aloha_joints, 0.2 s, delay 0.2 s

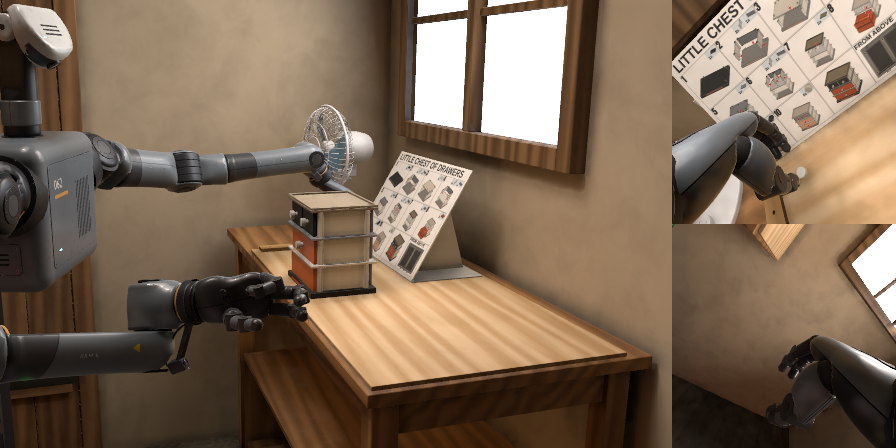R joints -1 73 -33 128 -52 -72 21, 518 -357 939, 52 -85 12, 83 53 15, 50, tips 17 14 124, 27 80 125, 6 80 125, -13 40 67. L joints 41 69 -22 48 70 -58 -2, 621 686 834, 0 0 -100, -95 -31 0, 32, tips 17 -23 124, 26 -72 124, 6 -71 125, -13 -41 66. Torso joints 517. Base. Camera 590 -1274 1262, 1 98 -21, 100 0 1
[0.715, 1.207, -0.385, 0.845, 1.229, -1.009, -0.042, 0.33, 0.017, -0.023, 0.124, 0.026, -0.072, 0.124, 0.006, -0.071, 0.125, -0.013, -0.041, 0.066, -0.021, 1.273, -0.578, 2.239, -0.905, -1.260, 0.370, 0.52, 0.017, 0.014, 0.124, 0.027, 0.080, 0.125, 0.006, 0.080, 0.125, -0.013, 0.040, 0.067, 0.517, 0.000, 0.000, 0.000]

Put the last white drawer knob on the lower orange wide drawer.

[0.704, 1.193, -0.386, 0.835, 1.226, -0.988, -0.047, 0.34, 0.017, -0.023, 0.124, 0.026, -0.072, 0.124, 0.006, -0.072, 0.125, -0.013, -0.041, 0.067, -0.019, 1.272, -0.579, 2.238, -0.906, -1.260, 0.369, 0.52, 0.017, 0.014, 0.124, 0.027, 0.080, 0.125, 0.006, 0.080, 0.125, -0.013, 0.040, 0.067, 0.517, 0.000, 0.000, 0.000]
